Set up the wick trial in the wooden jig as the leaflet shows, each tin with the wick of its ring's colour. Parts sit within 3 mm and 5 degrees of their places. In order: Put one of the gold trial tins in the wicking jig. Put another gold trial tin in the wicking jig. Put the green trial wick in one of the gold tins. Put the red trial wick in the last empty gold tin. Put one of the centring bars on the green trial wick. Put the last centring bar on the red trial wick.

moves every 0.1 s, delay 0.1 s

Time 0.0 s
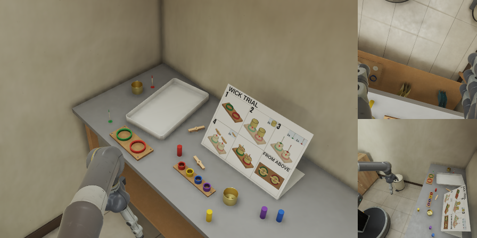C543 R453783440500600500414500552152t500408676i530590678m500590678r470590678e450685346

hold
B502500503
B508500511
B516500521
B524501532
R499500501 B531501542
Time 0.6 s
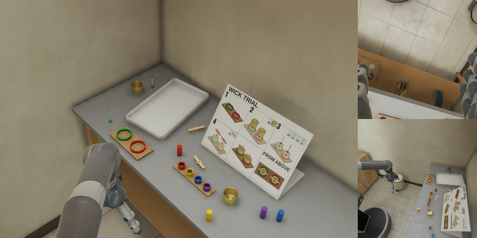C543 R447783447500600500411500546152t500408676i530590678m500590678r470590678e450685353

B538502550
B544502558
R499501501 B549503564
B553503571
B556504574
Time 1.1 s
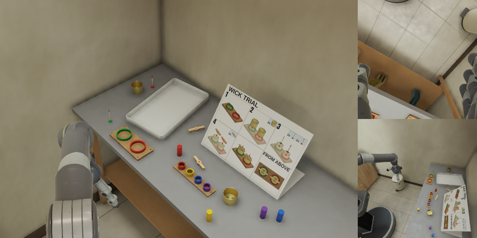C543 R421783469500600500403500525152t500408676i530590678m500590678r470590678e447685378

B557504576
B558504577
B558504577
B557504575
B554504571
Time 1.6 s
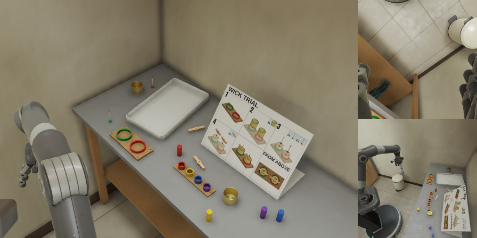C543 R382783488500600500400500495152t500408676i530590678m500590678r470590678e433685409

B550504566
B546503560
B540503551
B534502544
R501499499 B527502534
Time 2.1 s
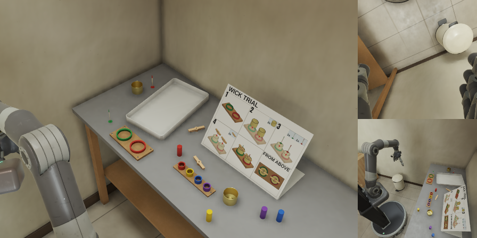C543 R352784494500600500403500474152t500408676i530590678m500590678r470590678e420685426

B519501524
B511501514
R502500500 B505501504
B507501494
B516501483
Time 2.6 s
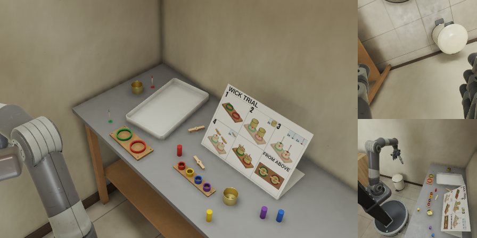C543 R344783497500600500405500469152t500408676i530590678m500590678r470590678e414685434

B528500469
R500501503 B538499455
B546498445
R501500501 B553497437
R501500501 B558496432
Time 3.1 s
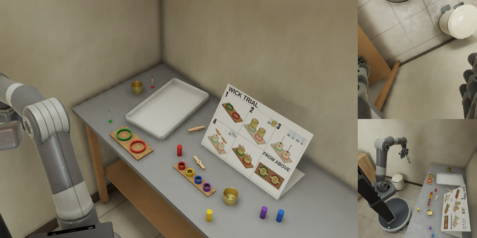C543 R358783533500600500401500485152t500408676i530590678m500590678r470590678e417685459

B563496428
B566495426
B566495425
B564495428
B561495432
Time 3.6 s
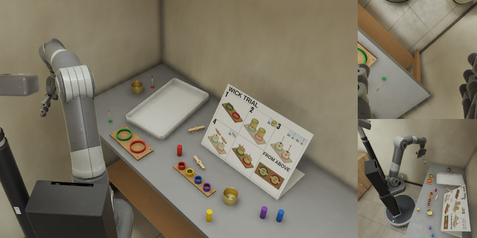C543 R395784584500600500401500512152t500408676i530590678m500590678r470590678e431685497

B556496439
B550497448
B541497456
B532498465
B522498479
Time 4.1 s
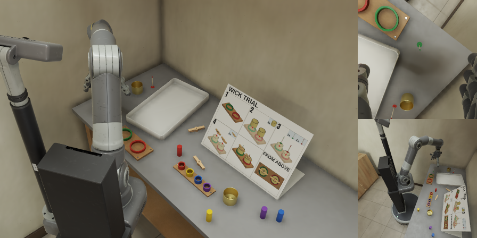C543 R428784613500600500405500531152t500408676i530590678m500590678r470590678e445685519

R498499499 B511499491
R497499499
hold
hold
hold
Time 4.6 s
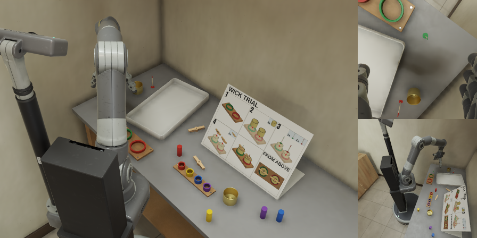C543 R432783617500600500406500533152t500408676i530590678m500590678r470590678e449685524

hold
R500498500t500501500i500499500m500499500r500499500 B500500500
R500491500t500509500i500491500m500491500r500491500
R501483500t500512500i500488500m500488500r500488500
R505478500t500511500i500489500m500489500r500489500
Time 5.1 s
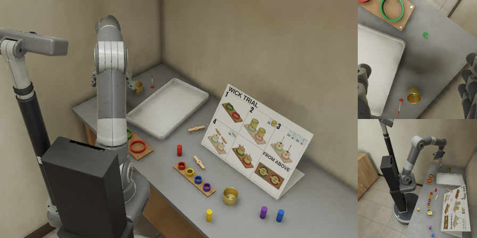C543 R432779617500600500406500533144t500415677i530582679m500582679r470582679e449685523

R512479503t500508499i500490499m500490499r500490499
R527495508500498500500t500507499i500489499m500489499r500489499
R541513511501496500500t500507500i500489500m500489500r500489500
R548522512501494500500t500507500i500488500m500488500r500488500
R547522513501492499500t500507500i500487500m500487500r500487500
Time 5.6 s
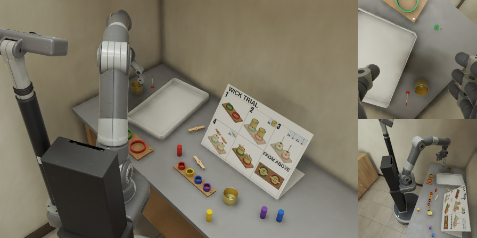C543 R448780622500600501404500527117t500426676i530566678m500566678r470566678e454686525

R544521518502492499500t500508500i500488500m500488500r500488500
R538521525502492499500t500508499i500490500m500490500r500490500
R523518536503492499500t500509499i500495500m500495500r500495500
R506514544503492500500t500510500i500496500m500496500r500496500
R488509547502492500500t500511500
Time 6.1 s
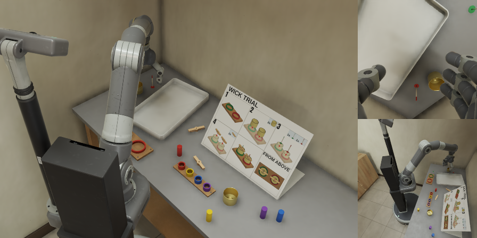C543 R464790638500600504401499512093t500437676i530553678m500553678r470553678e461696540

R476505546503492499500t500502500i500497500m500497500r500497500
R470508544503491499500t500509500i500494500m500494500r500494500
R471515540503492500500t500504500i500500501m500500501r500500501
R478524531503494500500t500501500i500501500m500501500r500501500
R484528520502495500500t500501500i500503500m500503500r500503500
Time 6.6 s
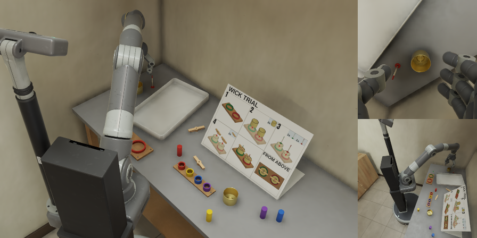C543 R451798661500600507400500497081t500445676i530550679m500550679r470550679e457712558

R491524510t500501500
R496519505
R498510501
hold
R500499500501500500500
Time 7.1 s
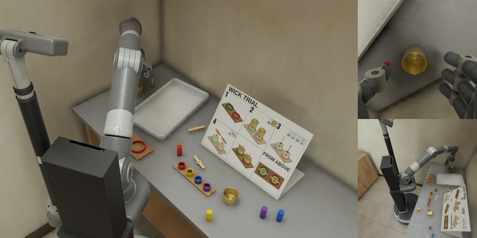C543 R449806663499600508400500495082t500446676i530551678m500551678r470551678e457716562

hold
hold
R501505504
R503512508t500503500i500497500m500497500r500497500
R503522509i500498500m500498500r500498500
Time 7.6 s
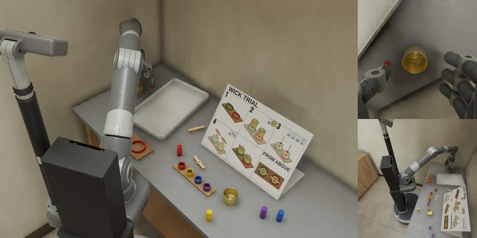C543 R449808665499600509400500494082t500446676i530551678m500551678r470551678e457719563

R503528508t500503500i500497500m500497500r500497500
R502528504t500503500
R501524501t500501500i500500499m500500499r500500499
R500517500i500499500m500499500r500499500
R499511500
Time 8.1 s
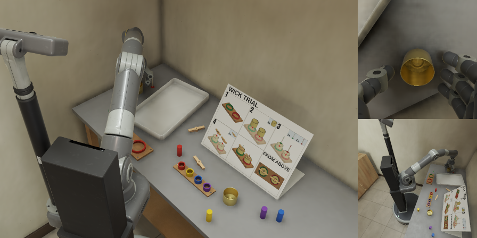C543 R450822668499600508400500495077t500449676i530549678m500549678r470549678e458725567

hold
hold
hold
Rt500504500i500496500m500496500r500496500
Rt500512500i500488500m500488500r500488500
Ri500488500m500488500r500488500
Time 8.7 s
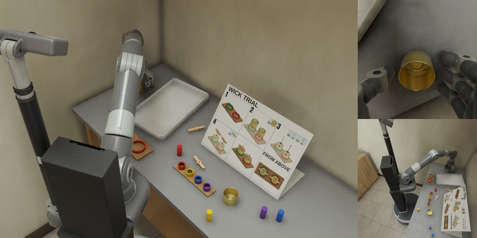C543 R450823667499600509400500495073t500450676i530547678m500547678r470547678e458725567

Rt500512500i500488500m500488500r500488500
Rt500512500i500488500m500488500r500488500
Rt500500499i500488500m500500499r500488500
R500501500t500502499i500500499m500498499r500500499
R500501500t500506498i500502499m500495498r500502499
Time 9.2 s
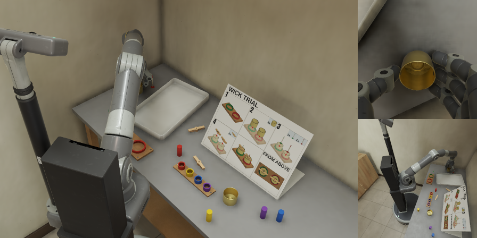C543 R450823667499600509400500495055t500460676i530528678m500538679r470528678e458725567

Rt500510498i500502499m500493499r500502499
Rt500511498m500493499
Ri500498500m500491499r500498500
Ri500498500r500498500
Rm500488498
